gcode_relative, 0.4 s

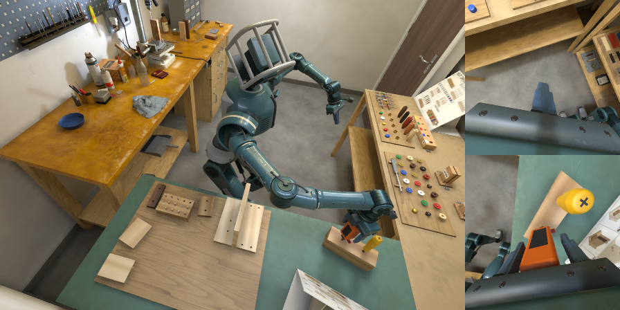R 580 -359 160, 0 0 -100, 53 -85 0, 70. L 490 319 153, 45 -13 -89, -43 -90 -9, 0. Base. Camera 246 -887 978, -20 64 -74, 93 35 5

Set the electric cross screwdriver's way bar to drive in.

T1 G91 G1 X-0.4 Y-0.3 Z-6.6 A0.0 B0.0 C2.5 S70.2
